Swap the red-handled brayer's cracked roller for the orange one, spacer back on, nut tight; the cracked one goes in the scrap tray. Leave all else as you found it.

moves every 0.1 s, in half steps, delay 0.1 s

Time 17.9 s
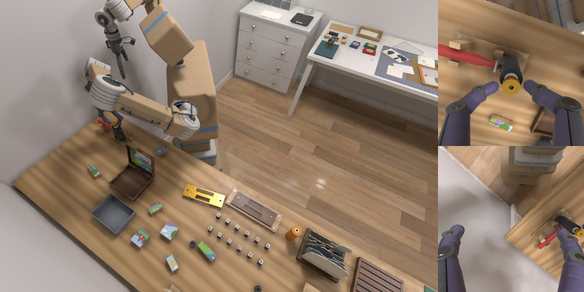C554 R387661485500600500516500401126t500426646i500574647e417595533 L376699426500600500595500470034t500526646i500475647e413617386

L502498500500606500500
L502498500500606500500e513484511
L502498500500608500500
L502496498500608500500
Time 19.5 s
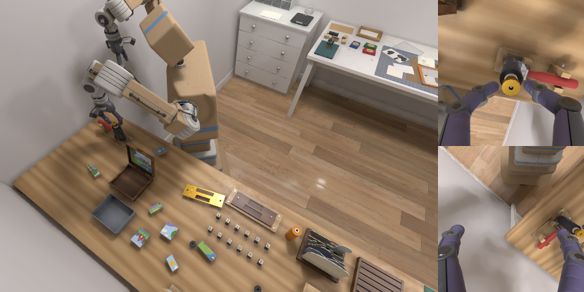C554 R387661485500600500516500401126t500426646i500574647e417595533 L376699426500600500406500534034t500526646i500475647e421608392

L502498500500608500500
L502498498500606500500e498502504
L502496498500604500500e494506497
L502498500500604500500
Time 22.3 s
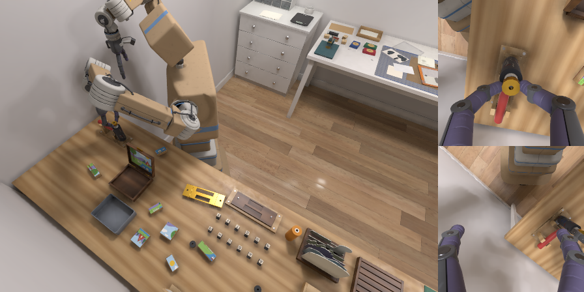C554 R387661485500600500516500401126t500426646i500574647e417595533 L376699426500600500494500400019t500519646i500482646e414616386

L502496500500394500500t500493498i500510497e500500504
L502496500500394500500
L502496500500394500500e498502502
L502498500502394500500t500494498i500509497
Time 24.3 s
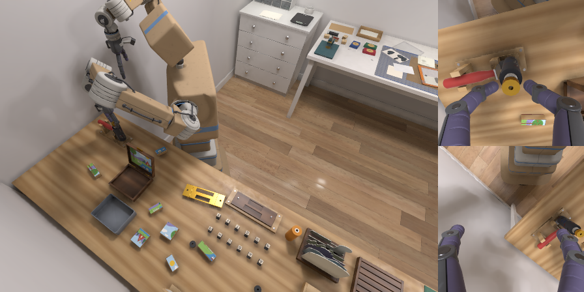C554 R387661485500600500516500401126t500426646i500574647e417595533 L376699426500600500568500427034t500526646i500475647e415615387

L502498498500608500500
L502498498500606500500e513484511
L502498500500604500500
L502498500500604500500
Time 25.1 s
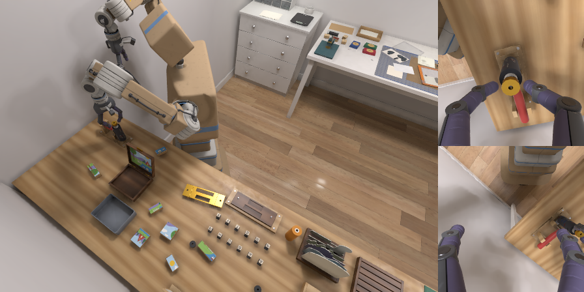C554 R387661485500600500516500401126t500426646i500574647e417595533 L376699426500600500425500434034t500526646i500475647e421608391

L504498498500606500500e496504500
L504498500500608500500
L502498500500606500500e496502504
L502498500500606500500e492506499
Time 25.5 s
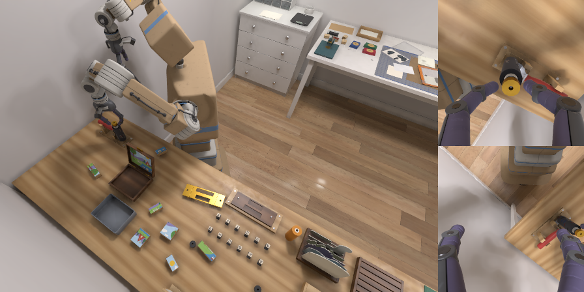C554 R387661485500600500516500401126t500426646i500574647e417595533 L376699426500600500400500507034t500526646i500475647e422608392

L502498500500608500500e496504500
L502498498500608500500e498504502
L502496498500606500500
L502496500500606500500e498502504
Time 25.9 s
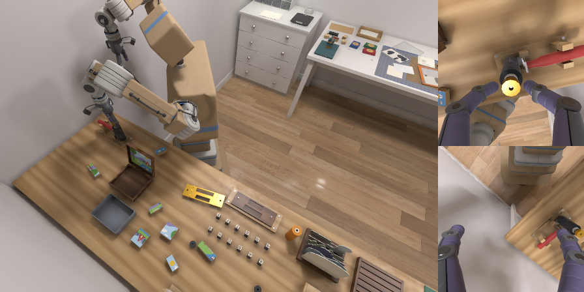C554 R387661485500600500516500401126t500426646i500574647e417595533 L376699426500600500436500576034t500526646i500475647e421608392

L504498500500602500500e492506499
L502498500500598500500t500494500i500506500
L502498498500564500500
L504498500500530500500t500494500i500506500
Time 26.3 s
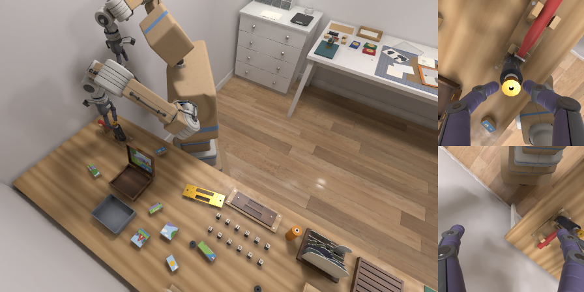C554 R386661485500600500516500401126t500426646i500574647e417595533 L376699426500600500502500600030t500523646i500477647e421608392

L502498500500506500500t500497499i500505499
L502498498500496500500t500490497i500515495
L502498498500494500500t500488495i500517493
L502496500500490500500i500515494
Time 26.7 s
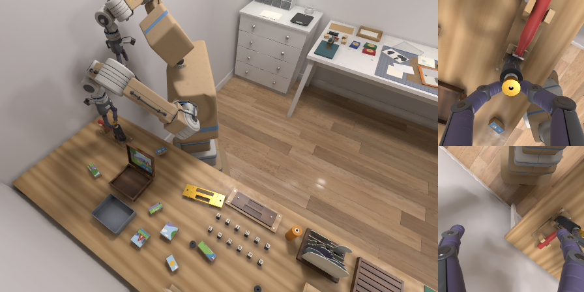C554 R387661485500600500516500401126t500426646i500574647e417595533 L376699426500600500507500600019t500519646i500482646e422607393

L502496500500456502500t500490496i500513495
L502496500500416502500t500491497
L502496500500396500500
L502496500500392500500
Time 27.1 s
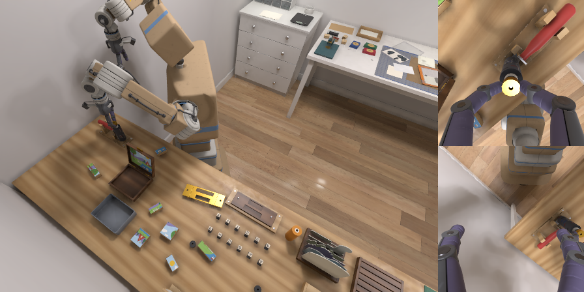C554 R387661485500600500516500401126t500426646i500574647e417595533 L376699426500600500465500594019t500518646i500483646e420609391

L502496500500392502500
L504498500500392502500i500512496
L504496500500390500500t500492497i500511496
L502496500500392500500
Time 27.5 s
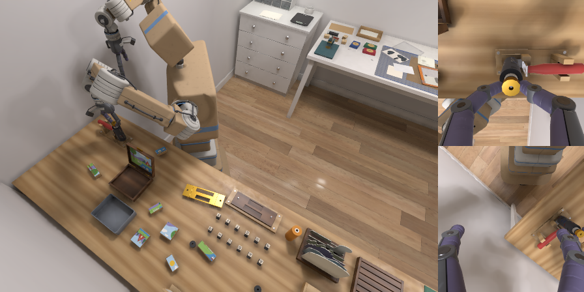C554 R387661485500600500516500401126t500426646i500574647e417595533 L376699426500600500408500540019t500518646i500483646e417612388

L502498500500392500500
L502498500500392500500
L502496500500392500500e494510499
L504496500500392500500e498502502
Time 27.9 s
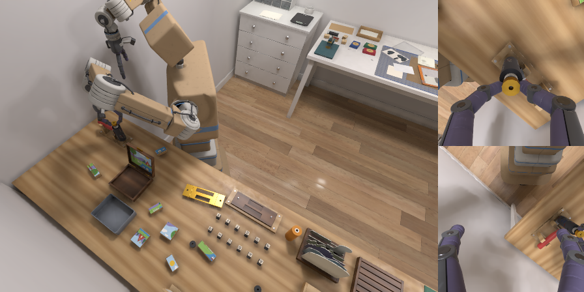C554 R387661485500600500516500401126t500426646i500574647e417595533 L376699426500600500408500461019t500518646i500482646e414617386

L504496498500392502500e498500502
L502496498500392502500e498502502
L502496500500394500500e500500504
L502496500500394500500e500502504
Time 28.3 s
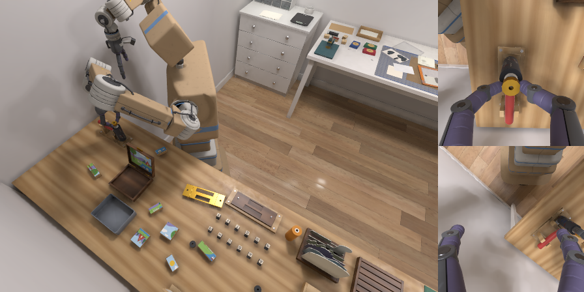C554 R387661485500600500516500401126t500426646i500574647e417595533 L376699426500600500465500406019t500518646i500482646e414617386

L502496500500394500500e500500504
L502498500500390500500e500500502
L502496500500390500500e500502502
L504496500500394500500e498504500
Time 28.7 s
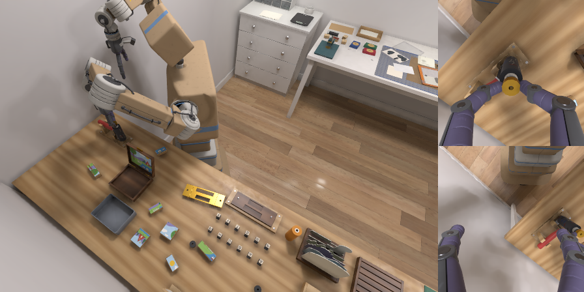C554 R387661485500600500516500401126t500426646i500574647e417595533 L376699426500600500543500410019t500518646i500482646e414616386

L504496500500394502500e498502500
L502496498500398502500
L502492498500432500500
L502488500e504496504
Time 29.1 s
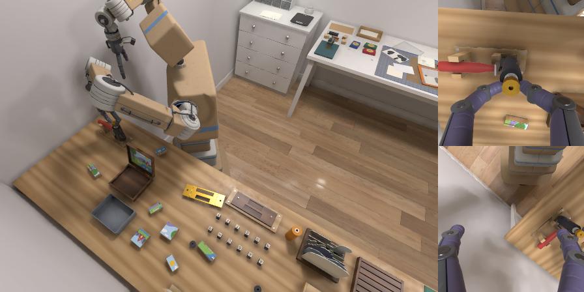C554 R387661485500600500516500401126t500426646i500574647e417595533 L376698426500600500593500463019t500518646i500482646e413617386

L504490500500496500500e507490507
hold
hold
hold
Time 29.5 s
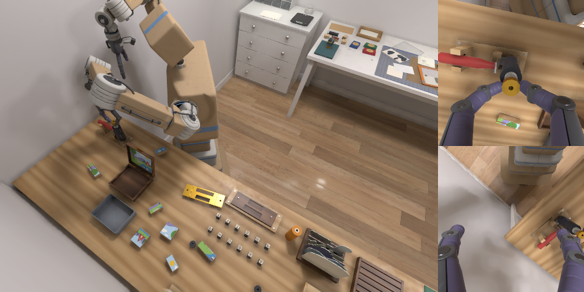C554 R387661485500600500516500401126t500426646i500574647e417595533 L376697426500600500595500468019t500518646i500482646e414616386

R502502500498488502500 L502486498500502500500
R502508500498476504500e500500514 L501472494500504500500
R504510500496468504500 L497466472500510500500
R504510500495466506500 L494470443500514500500
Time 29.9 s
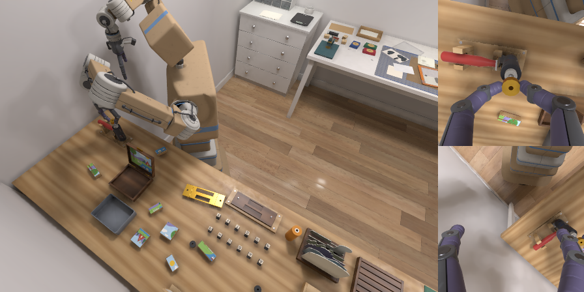C554 R386663485499600499528499404126t500426646i500574647e417595535 L376694425500600500594500466019t500518646i500482646e415615387

R502510500495464506500 L491494419500516500500
R504510500495464506500 L488520406500516500500
R504512498496464504500 L488542408500516500500
R502510500496464504500 L491554420500516500500e497524451
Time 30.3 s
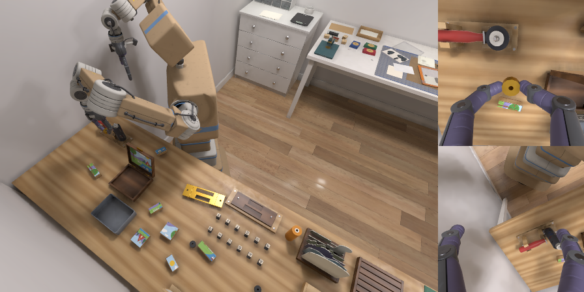C554 R387666485496600495552498415126t500426646i500574647e416596540 L373695407500600500589500455019t500518646i500482646e418614376

R502510502495462506500 L492574441498514500500
R504510502495464506500e479516522 L498588468498514502500
R504512502495464506500e472520521 L499598488500516502500
R502512502495464506500 L500594498500514500500
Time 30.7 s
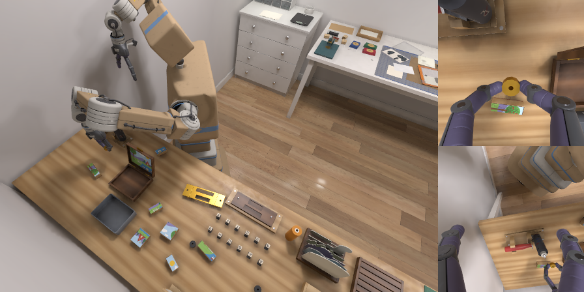C554 R387668485495599490574497433126t500426646i500574647e414598545 L372713396500600500584500445019t500518646i500482646e415621367

R502510502496464504500 L502578500500510500500
R504510502496466504500 L504558500500508502500
R504510500495464506500 L504536500
R502512500495464506500 L502520500t500494498i500509497
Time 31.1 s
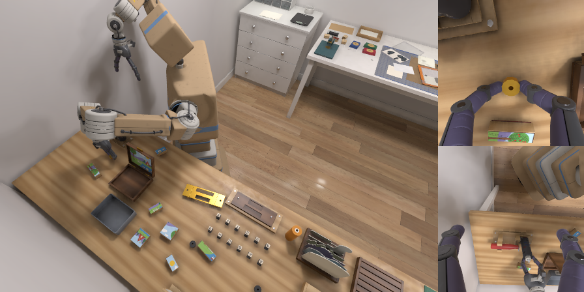C554 R387671485495599485589498455126t500426646i500574647e411601549 L372729396501600500579499439019t500518646i500482646e410631366

R502510500496468504500 L502508500t500498499i500503499
R502508502496472504500 Lt500501500i500499500
R502504500498484504500 L502498500t500503500i500497500
Lt500505500i500495500
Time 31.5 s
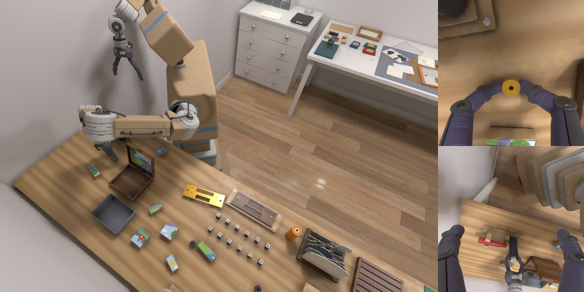C554 R387674485495598481597500477126t500426646i500574647e410603552 L372731396500600500579500439021t500520646i500482646e409634365

R504498500500500500500 Lt500508500i500491500
Li500491500
Li500491500
Lt500499500i500497500
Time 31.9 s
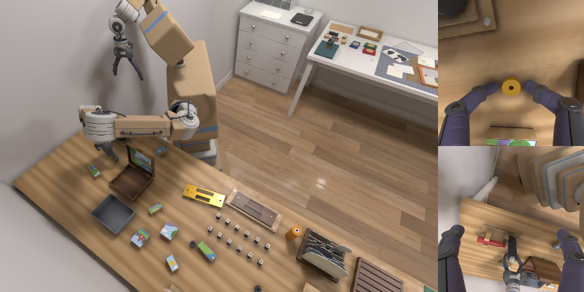C554 R387674485495598481597500478126t500426646i500574647e410604553 L372731396500600500579500439036t500527646i500474646e409634365

R502498500500508500500 L502488500500502500500t500494499i500508499
R502498500500518500500 L502476500500506500500t500484495i500524493
R504498500500522500500 L502452500500512500500t500476490i500537484
R504496500500522500500 L504430500500518500500t500504502i500496502
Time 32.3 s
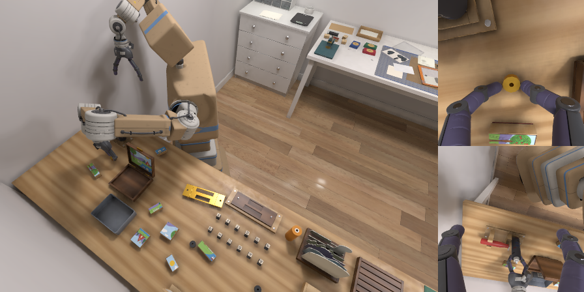C554 R387674485494598481595500469126t500426646i500574647e410604553 L372728396500600500577500436016t500518643i500485643e410632365

R502496498500516500500 L504410500500522500500
L502404500500524500500
R502498500 L502438500500516500500t500506501
L502476502
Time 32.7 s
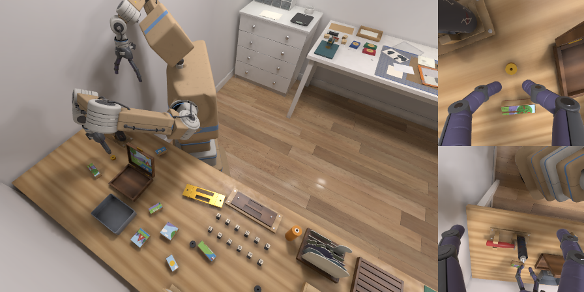C554 R387674485492598482592500461126t500426646i500574647e410603552 L372709396499600500566501424031t500525646i500477647e416621366

hold
hold
L502486500500502500500
L504470500500506500500
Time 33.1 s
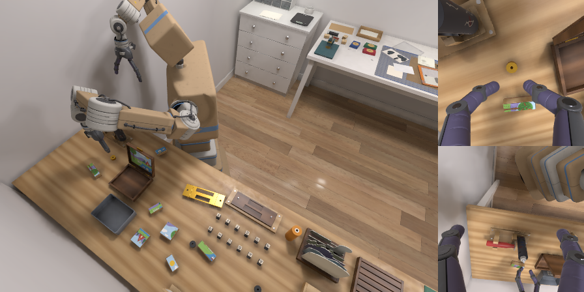C554 R386674485492598482592500461126t500426646i500574647e410603552 L372709396500600500565500424033t500525646i500476647e416621367

L504448502500514500500
L505430511500520500500
L508430537500526500500
L511440564500530500500
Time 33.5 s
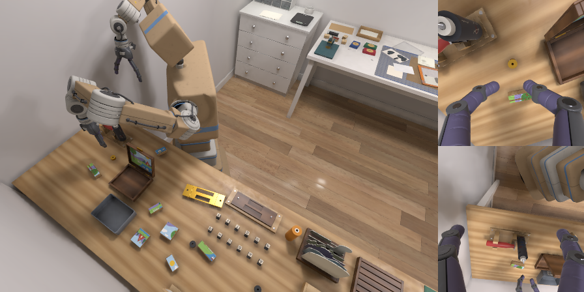C554 R387674485492598482592500461126t500426646i500574647e410603552 L372697398500600500556501417033t500525646i500476647e419616369

L515464584500530500500
L518484595500528500500
L516498588500524500500e491496563
L516504578500522498500
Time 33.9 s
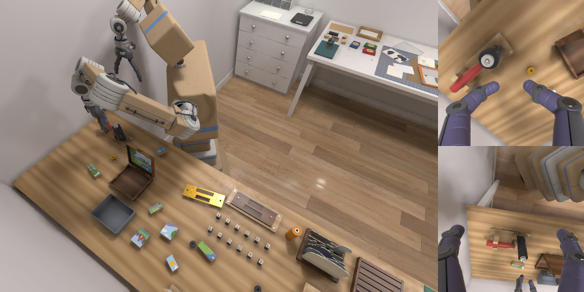C554 R387674485492598482592500461126t500426646i500574647e410603552 L375691416500600500537500407033t500525646i500476647e419611380

L512510552500516500500
L505514525502510500500
L503510506
hold
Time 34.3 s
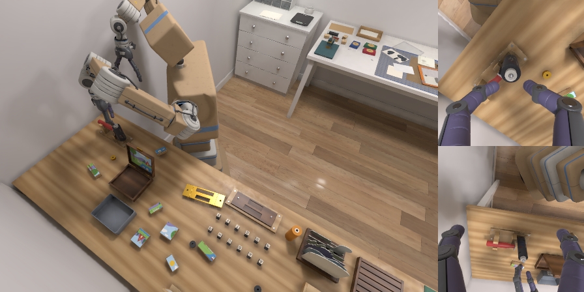C554 R387674485492598482592500461126t500426646i500574647e410603552 L376693426500600500527500404033t500525646i500476647e418611388

hold
hold
L502506498
L502516498
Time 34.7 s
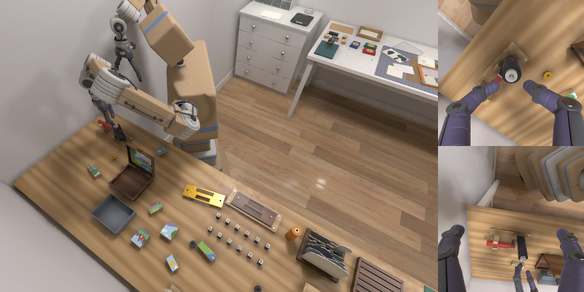C554 R387674485492598482592500461126t500426646i500574647e410603552 L376693426500600500527500404033t500525646i500476647e418612388

L502528498
L504536498
L504532498
L504520498t500495500i500505500
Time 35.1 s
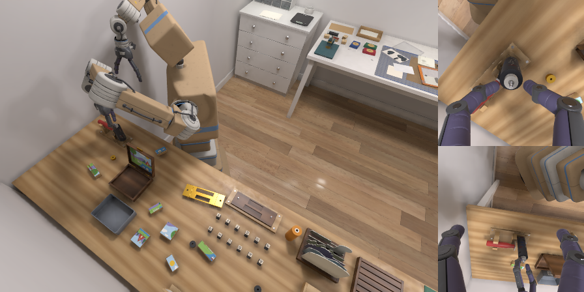C554 R387674485492598482592500461126t500426646i500574647e410603552 L376700426500600501527500404033t500525646i500476647e415615387

L502508498t500490500
L502502498i500506500
Lt500495500i500506500
Lt500499500i500503500
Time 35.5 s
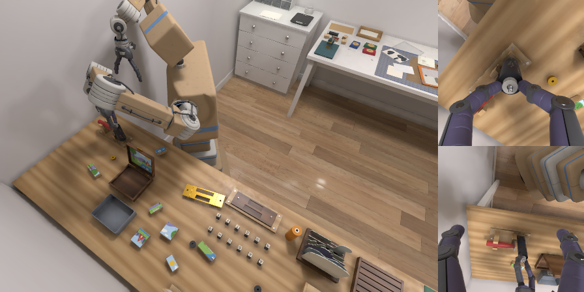C554 R387674485492598482592500461126t500426646i500574647e410603552 L376703426500600500527500404020t500517646i500480647e414616386

Lt500496499i500507498
L502498498498500500500t500492497i500512495
Lt500489495i500517493
hold
hold
